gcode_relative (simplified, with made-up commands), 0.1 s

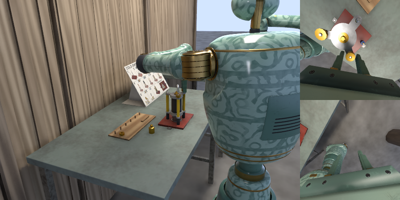R 421 -327 333, -1 0 -100, 17 -99 0, 48. L 488 94 190, 0 1 -100, 97 -26 0, 36. Base. Camera -775 661 654, 90 -26 -36, -29 -96 -4

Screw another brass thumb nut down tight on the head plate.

T2 G91 G1 X0.0 Y0.0 Z0.0 A-0.1 B-0.2 C11.6 S35.7
